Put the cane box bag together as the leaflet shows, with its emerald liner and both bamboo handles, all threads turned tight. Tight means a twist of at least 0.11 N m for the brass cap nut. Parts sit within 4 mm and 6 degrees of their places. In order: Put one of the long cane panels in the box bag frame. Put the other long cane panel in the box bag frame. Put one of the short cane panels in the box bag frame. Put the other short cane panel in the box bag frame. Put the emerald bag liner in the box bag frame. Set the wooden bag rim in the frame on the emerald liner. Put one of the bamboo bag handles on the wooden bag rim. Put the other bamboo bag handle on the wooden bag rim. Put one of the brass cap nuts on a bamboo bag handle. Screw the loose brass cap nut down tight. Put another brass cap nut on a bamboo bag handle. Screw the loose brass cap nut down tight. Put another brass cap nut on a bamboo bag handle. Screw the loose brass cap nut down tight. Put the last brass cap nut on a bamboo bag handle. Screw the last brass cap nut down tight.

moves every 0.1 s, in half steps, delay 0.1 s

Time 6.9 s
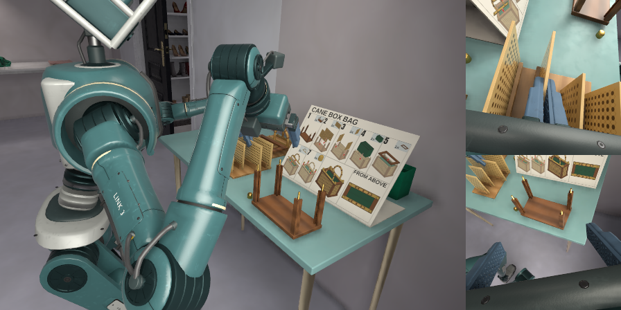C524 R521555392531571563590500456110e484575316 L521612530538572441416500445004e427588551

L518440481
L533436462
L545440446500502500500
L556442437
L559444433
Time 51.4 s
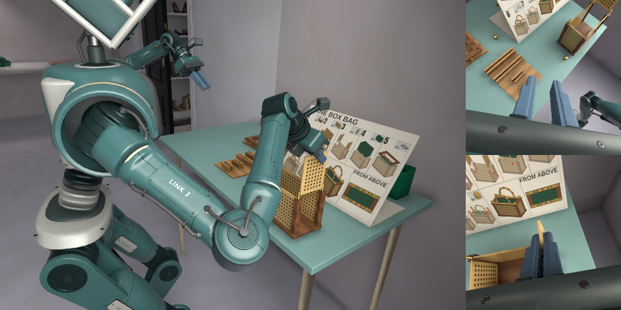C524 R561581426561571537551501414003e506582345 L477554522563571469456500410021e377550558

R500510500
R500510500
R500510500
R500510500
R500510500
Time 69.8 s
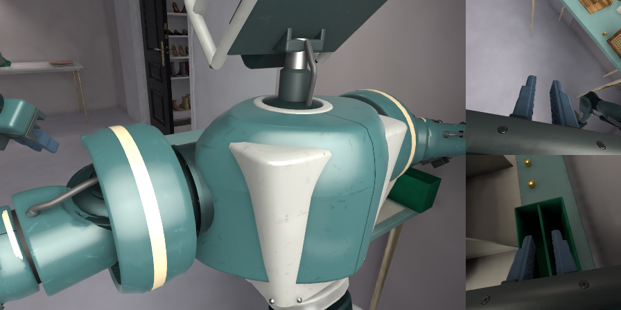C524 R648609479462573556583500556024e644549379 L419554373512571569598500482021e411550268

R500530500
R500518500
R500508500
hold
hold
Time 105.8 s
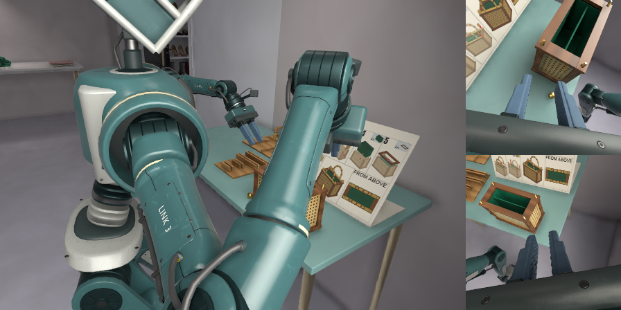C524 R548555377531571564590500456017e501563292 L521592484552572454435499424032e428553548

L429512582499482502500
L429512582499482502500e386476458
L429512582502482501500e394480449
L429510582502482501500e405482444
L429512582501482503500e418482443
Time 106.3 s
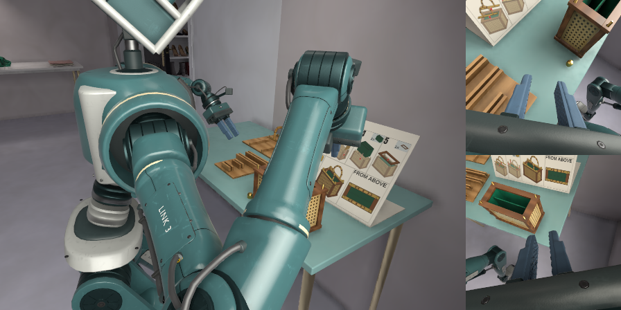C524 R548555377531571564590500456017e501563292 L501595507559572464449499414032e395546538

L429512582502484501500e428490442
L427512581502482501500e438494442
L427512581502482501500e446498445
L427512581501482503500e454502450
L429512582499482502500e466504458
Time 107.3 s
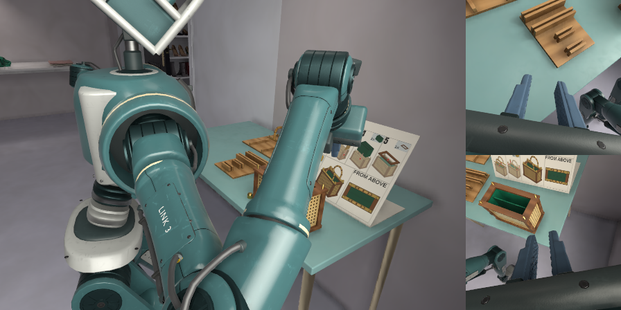C524 R548555377531571564590500456017e501563292 L462601552566573486480500402032e368546512

L431512579502482501500
L435510572502484501500
L449508555500488500500
L470504535500492500500
L487502516
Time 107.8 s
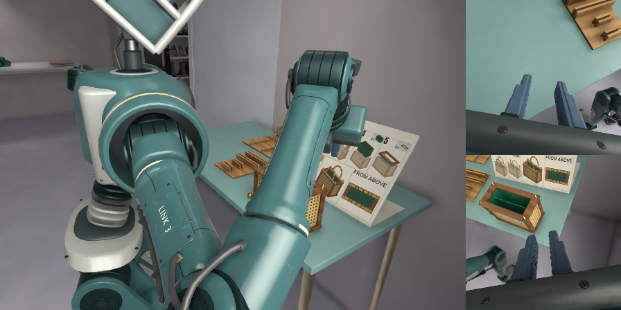C524 R548555377531571564590500456017e501563292 L444604571567574496495500400032e367549511

L497500505
hold
hold
hold
B499502495
B498506487
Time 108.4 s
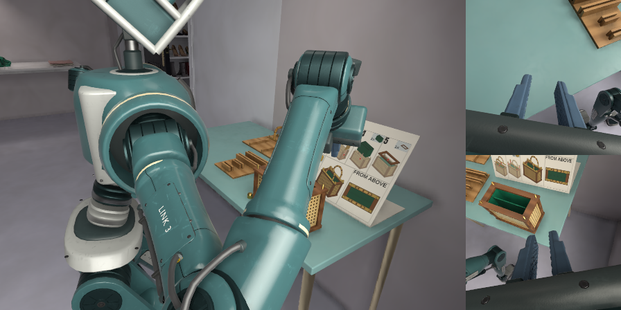C524 R548555377531571563590500456017e501563292 L443604573567574498496500400032e368549512

B496511477
B495516468
B494520460
B493524452
B492527444
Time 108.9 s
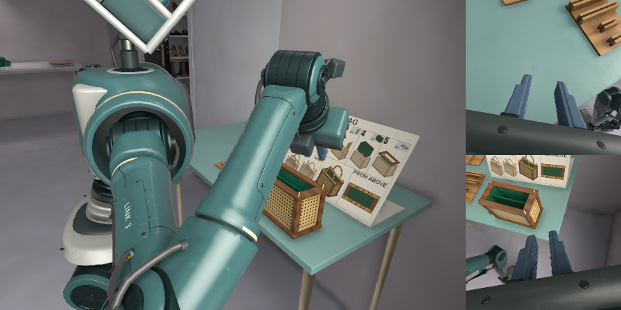C524 R540555373537571560585500448017e486563292 L454604578567574491487500401032e373549524

B491530438
B490532433
B490535428
B490537424
B489538422
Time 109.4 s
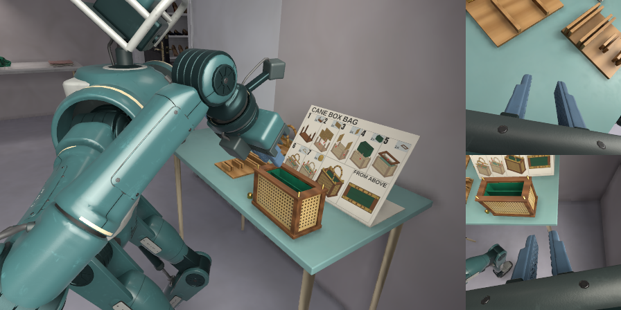C524 R519555365550571550571500429017e446563300 L484604585563574476463500407032e392549551

B489538422
L500500500 B489538422
B489538422
B490537424
B490535428
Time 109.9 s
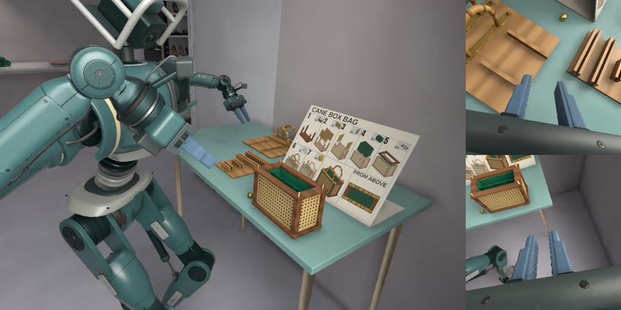C524 R490555363563571533547500412017e402563322 L521604583553574458438500422032e424549578

B491533432
B491531437
B492528444
B492524451
B494519459
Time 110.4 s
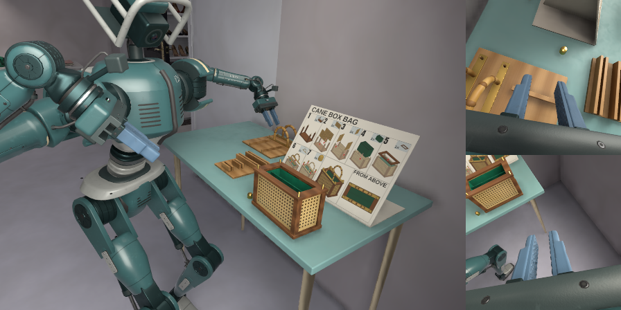C524 R467555368569571516523500403017e371563350 L552604574541574446420500440032e456549592

B495515467
B496511476
B497507486
B499503495
hold
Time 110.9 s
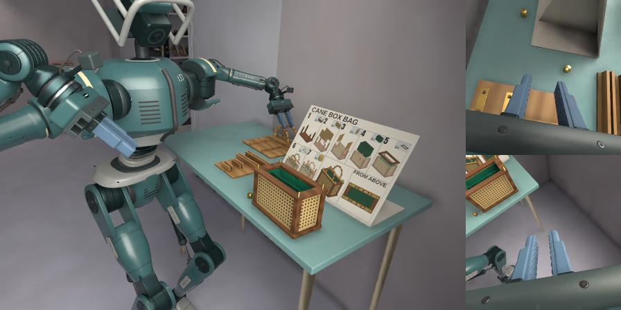C524 R457555372570571508512500401017e360563365 L564604567534574442414500449032e472549596

hold
hold
L501500503
L499500512
L499500523
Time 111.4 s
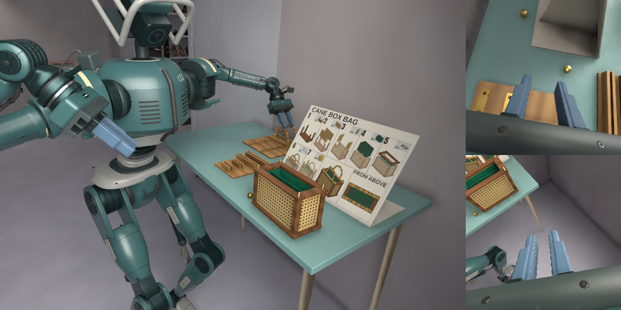C524 R457555371570571508512500401017e360563365 L564604567535574442414500449032e472549596

L498502547
L496504567502500501500
L497504580
L496502582502498501500
L497502570
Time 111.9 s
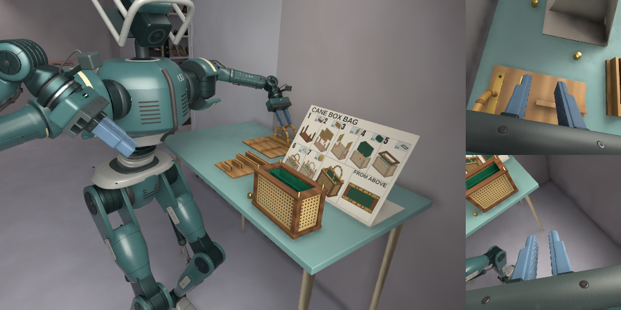C524 R457555371570571508512500401017e360563365 L564605581534574443414500449032e473550596

L498502557
L499502538
L499502523
hold
L501500503
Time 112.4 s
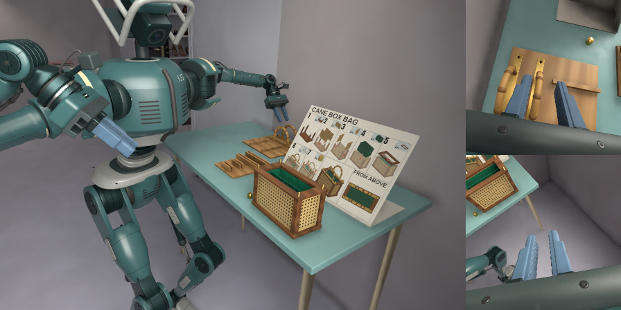C524 R457555371570571508512500401017e360563365 L563605595535575443414500448032e476551596

hold
hold
L500510500
L500520500
L502530501
L502538501
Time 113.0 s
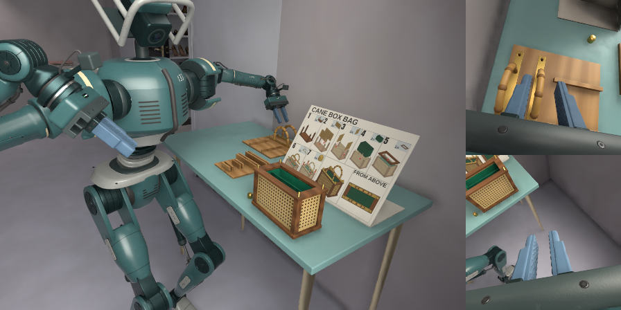C524 R457555371570571508512500401017e360563365 L563608595535575443415500448032e477552596

L500540500
L500538500502498501500
L500528500
L500516500
L500508500
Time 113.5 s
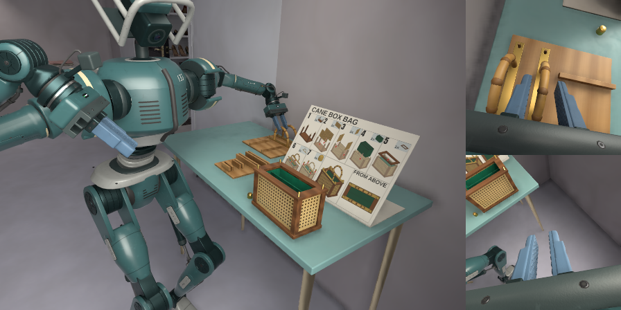C524 R457555371570571508512500401017e360563365 L563617595535575444415500447032e478556596

hold
hold
L500498500500500500468
hold
L500500500
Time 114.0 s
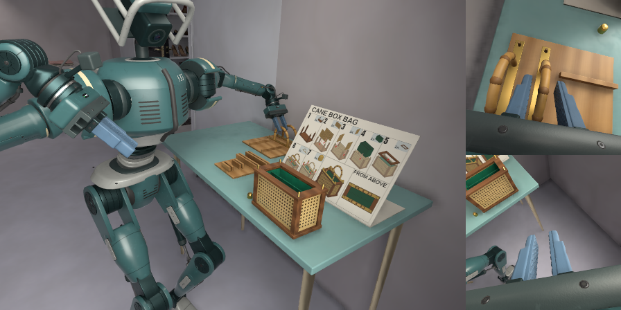C524 R457555371570571508512500401017e360563365 L563618595535575444415500447027e478556596

hold
hold
hold
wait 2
L500488500
L501472498e496498502
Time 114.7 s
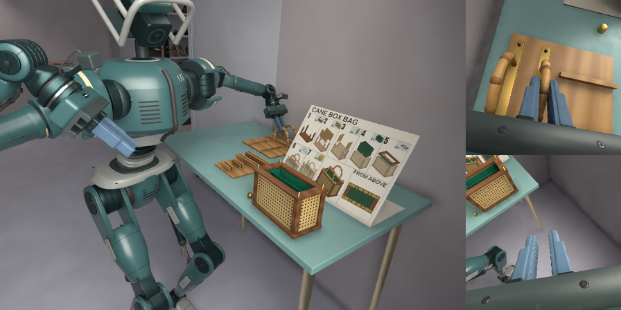C524 R457555371570571508512500401017e360563365 L563618595535575444415500448012e478556596

L509450489e494486501
L519432479
L532422463
L542422451
L549422444
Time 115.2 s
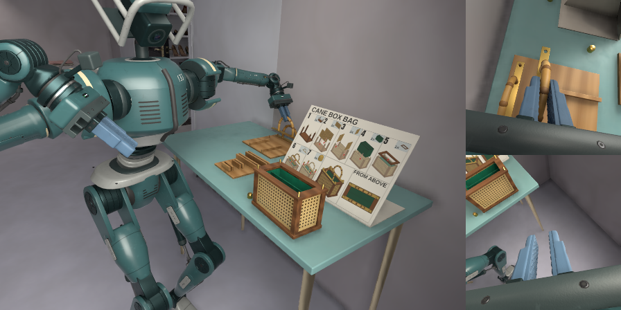C524 R457555371570571508512500401017e360563365 L568602589535576444415500447012e478551596

L550422442
L550422442
L549424444e540490493
L549424444e544494491
L550422442e549488487
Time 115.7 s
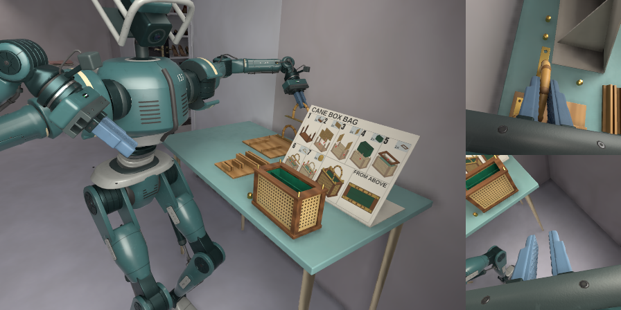C524 R457555371570571508512500401017e360563365 L582581574534576444415500448012e487544595

L549424441
L550424442
L550422442
L549424441
L544430438
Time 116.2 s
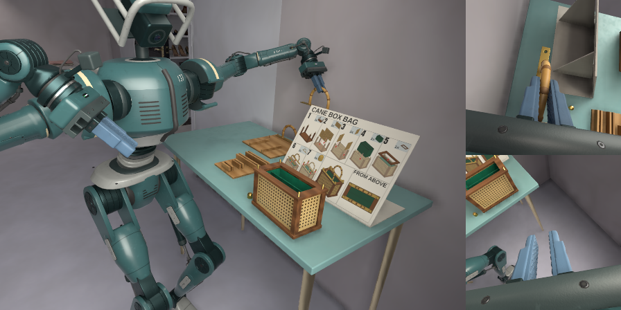C524 R457555371570571508512500401017e360563365 L595560558534576444415500448012e503542590

L537438433
L524452425
L510466413
L498480402
L488490399498502499500
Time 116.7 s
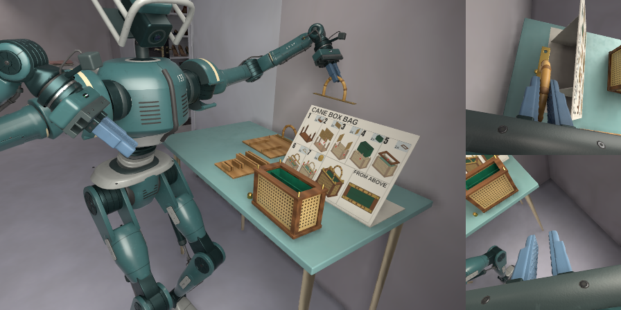C524 R457555371570571508512500401017e360563365 L602547538534576444415500447012e520545581

L483498395
L481500394
L481500394
L481498394e540516462
L481498394e543514457
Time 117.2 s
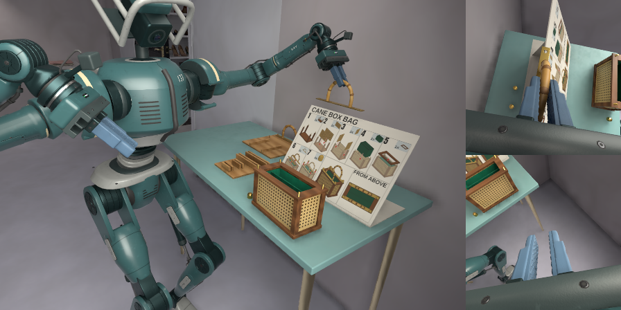C524 R457555371570571508512500401017e360563365 L597547509534575444415500448012e527549575

L481498394e545512451
L481500394e545512443
L480502396e543512439
L472506402e535506447
L462514412
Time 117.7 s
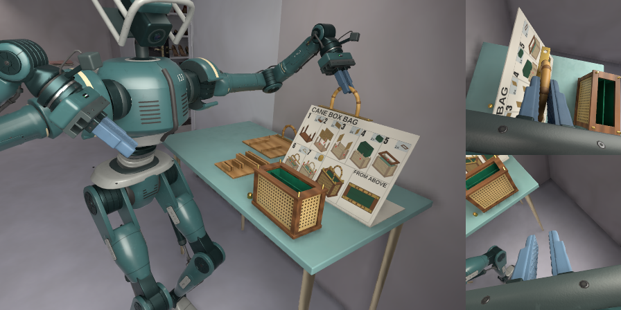C524 R457555371570571508512500401017e360563365 L592547480534575444415500448012e538553561

L449524425
L435534435
L426542446
L419546451
L418548453502502501500
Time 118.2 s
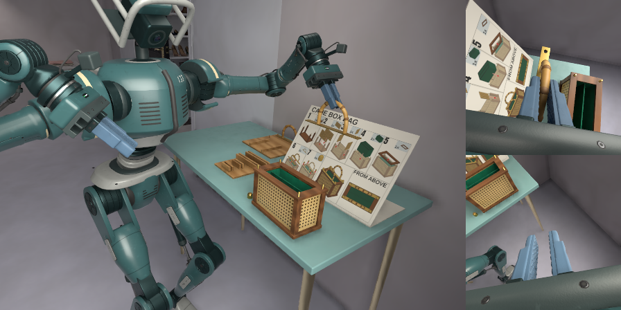C524 R457555371570571508512500401017e360562365 L576556462535575444415500448012e542555554

L418548453
L417550452
L416550454
L418548453
L422546455
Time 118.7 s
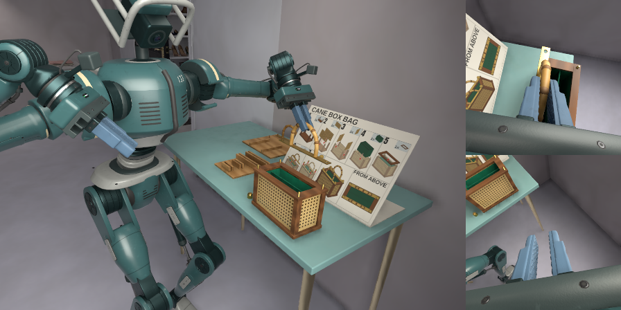C524 R457555371570571508512500401017e360562365 L553569449534575444414500448012e544560548

L430542461
L442534469
L459522478
L476512486
L490506493
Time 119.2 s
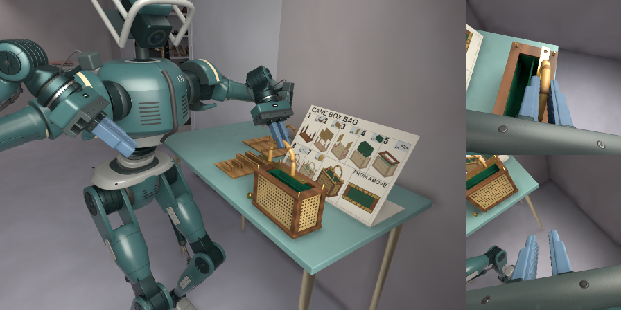C524 R457555371570571508512500401017e360562365 L538578440534576444414500448012e548566535

hold
hold
hold
L498500496
L497504491
L494508484
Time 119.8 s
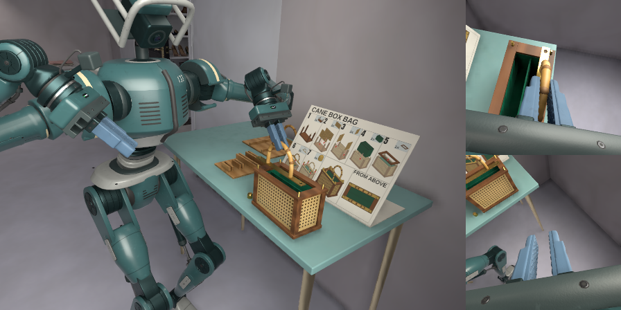C524 R457555371570571508512500401017e360562365 L537579439534576444414500449012e548567533

L492510480
L494508484
L495504489
hold
hold
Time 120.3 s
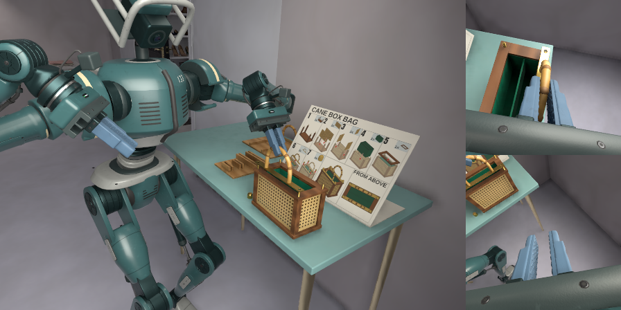C524 R457555371570571508512500401017e360562365 L536581435533576444414500449012e548568528

hold
L500500500
L501502498
L501506498
L498510499
L497510501
L499510502
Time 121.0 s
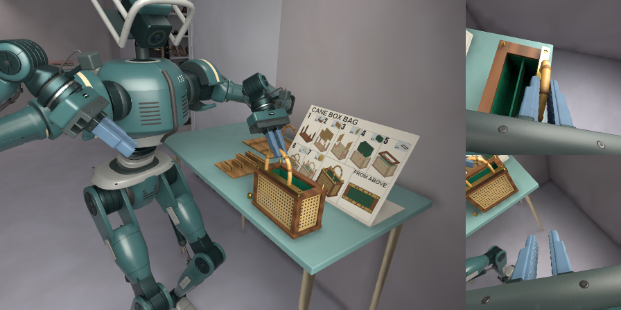C524 R457555371570571508512500401017e360562365 L536583435533576444414500449012e548569528

L500508500
L500508500
L500510500
L500510500
L500508500
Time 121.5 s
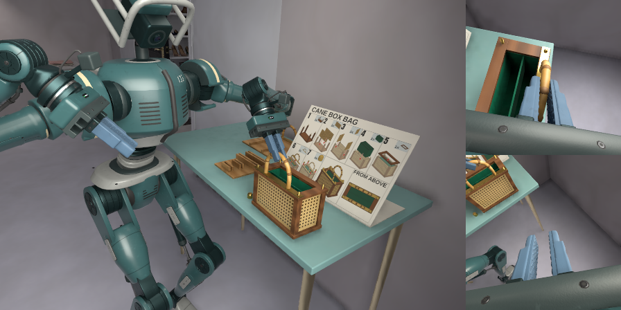C524 R457555371570571508512500401017e360562365 L536586435533576444414500449012e548570529

hold
L500500500
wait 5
L500500500500500500515
hold
hold
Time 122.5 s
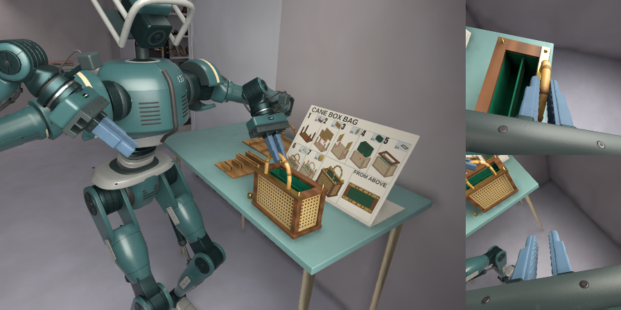C524 R457555371570571508512500401017e360562365 L536586435534575443414500449016e547571529

hold
hold
hold
L500488500
L500472500
L500446500
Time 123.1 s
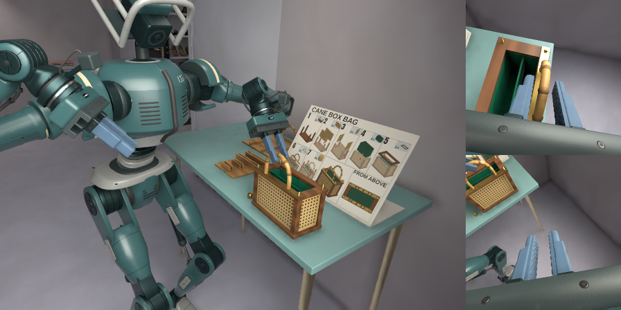C524 R457555371570571508512500401017e360562365 L536585435534575444414500449027e548570529

L500422500500500500506
L502410504
L504412512
L508426532
L513446552
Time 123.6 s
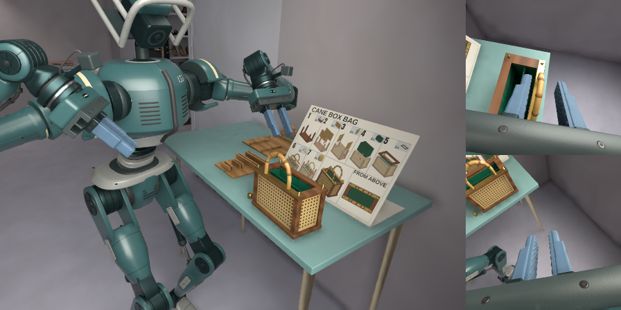C524 R457555371570571508512500401017e360562365 L536565436534575444414500449033e550561524

L520468575
L523486592
L524496602
L524500605498498499500
L525502603
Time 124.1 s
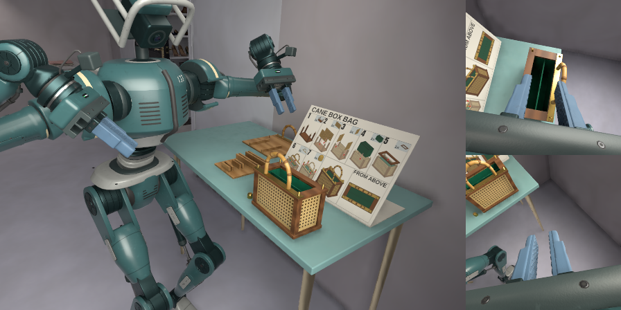C524 R457555371570571508512500401017e360563365 L541557457534575443414500449033e545557547

L525502600499500502500
L522500596
L521498591501500498500e359420608
L522496594e361440579
L525498600
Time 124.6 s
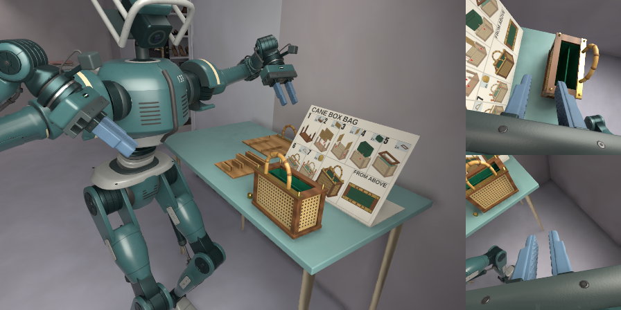C524 R457555372570571508512500401017e360563365 L547557484534575443414500448033e514543584

L526500606
L526500606500500500500
L526500606
L526502606500500500500
L524502605e454520508
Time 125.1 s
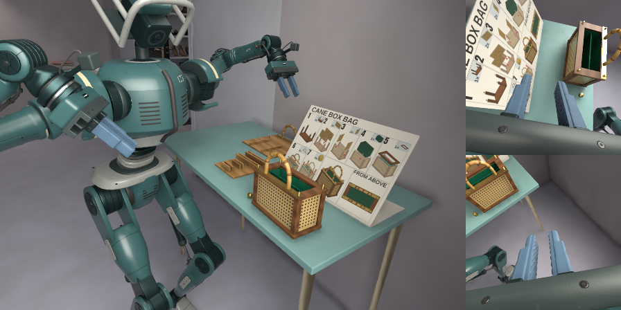C524 R457555371570571508512500401017e360563365 L554557511535574442414500448033e485539594

L524500605e465520506
L526500606e476516503
L526502606e484512502
L524504605e492512502
L524508602
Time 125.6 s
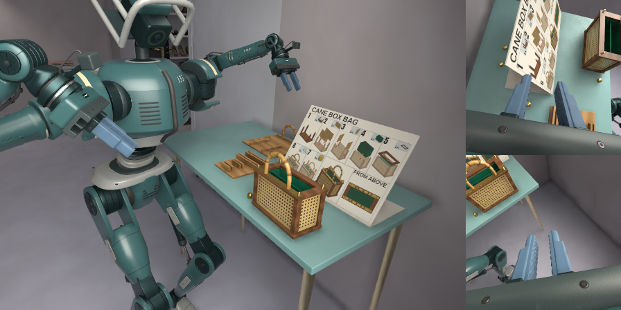C524 R457555371570571508512500401017e360563365 L560557540535574442414500448033e475544596

L522518596
L522534589
L520550583500500500500
L518566577
L517574572
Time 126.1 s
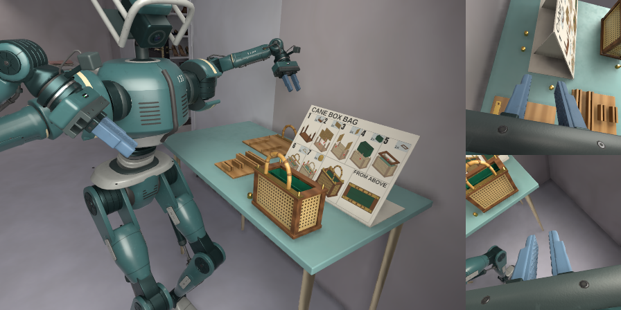C524 R457555371570571508512500401017e360563365 L566564566535573442414500448033e476547596

L517578569
L516580570
L516580570e524530497
L517580569
L517580569500498500500
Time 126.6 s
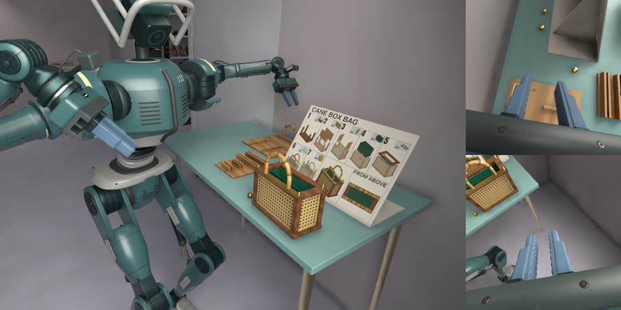C524 R457555371570571508512500401017e360563365 L571585585535573441414500448033e480553596

L513572564
L511562555
L510546540
L507530526
L503516514
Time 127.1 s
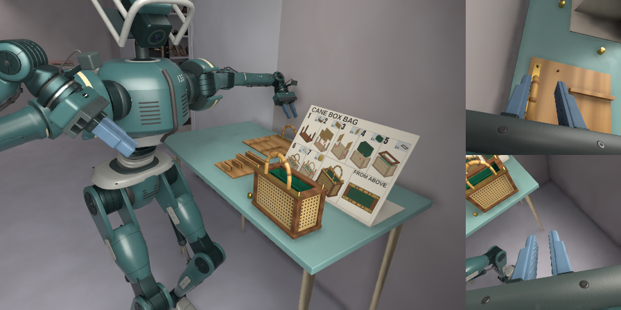C524 R457555371570571508512500401017e360563365 L575603601535573441415499448033e491558594

hold
L502500501
hold
hold
hold
L501510498
